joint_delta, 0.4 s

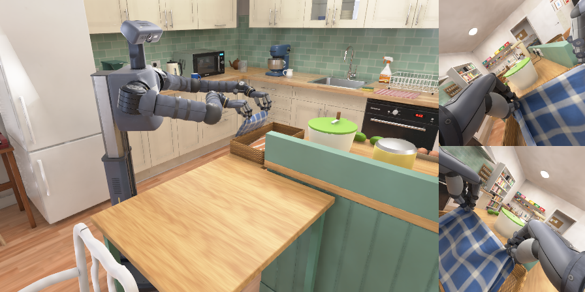R joints 75 -9 -91 85 4 -102 97, 578 139 197, 56 -7 -83, 81 -17 56, 0, tips 13 39 123, 22 45 124, 3 48 125, -13 47 122, -28 49 109. L joints 61 54 -60 74 125 -34 -54, 693 274 195, 39 -40 -83, -63 54 -56, 0, tips 17 -35 124, 21 -49 125, 4 -43 124, -13 -47 121, -28 -49 110. Torso joints 750. Base. Camera 418 -1379 679, 0 92 -40, 100 -1 -2

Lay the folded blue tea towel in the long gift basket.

R497523502477496514509501t505525489i497488494m501494496r500500500l500500500 L527419495413491478475500t501473488i498517492m501503498r500499500l500499500
